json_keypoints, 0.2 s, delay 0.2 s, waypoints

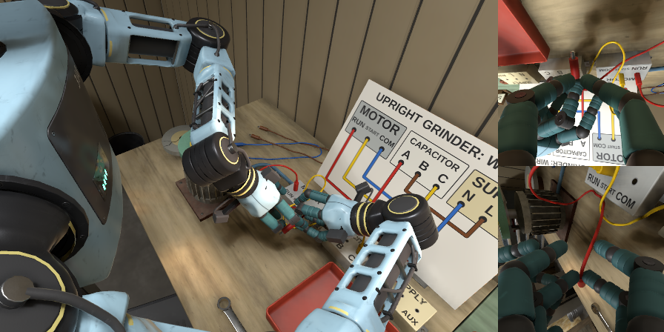R 434 -17 912, -46 66 -59, 41 -43 -80, 27, tips 19 -22 131, 19 22 131, -19 9 128, -19 -9 127. L 394 -18 946, 58 -5 -81, -3 100 -8, 4, tips 19 7 130, 19 -14 131, -19 -48 131, -19 48 132. Base. Camera 216 -342 1453, 22 66 -72, 95 -33 -2
{"right": {"points": [489.5, -96.7, 983.1, 424.5, -7.1, 931.0, 443.7, -27.4, 893.3], "thumb": [18.6, -21.6, 130.9], "index": [18.6, 21.6, 131.2], "middle": [-18.6, 8.6, 127.5], "ring": [-18.6, -9.1, 127.4]}, "left": {"points": [324.1, -11.9, 1043.2, 393.2, -5.9, 944.6, 393.9, -30.1, 946.6], "thumb": [18.9, 6.7, 130.2], "index": [18.6, -13.8, 130.6], "middle": [-18.6, -47.6, 130.9], "ring": [-18.6, 47.5, 131.5]}, "base": [0.0, 0.0, 0.000]}

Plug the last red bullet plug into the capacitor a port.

{"right": {"points": [476.3, -109.8, 1013.0, 450.1, -13.6, 942.1, 474.8, -40.5, 912.2], "thumb": [18.6, -21.9, 130.9], "index": [18.6, 21.6, 131.1], "middle": [-18.6, -6.0, 119.6], "ring": [-18.6, 5.5, 119.5]}, "left": {"points": [372.5, 107.5, 1110.1, 415.7, 140.3, 999.7, 399.4, 89.0, 991.5], "thumb": [18.9, 24.7, 130.2], "index": [18.6, -25.0, 130.9], "middle": [-18.6, -25.1, 130.9], "ring": [-18.6, 26.9, 130.6]}, "base": [0.2, 0.0, 0.000]}
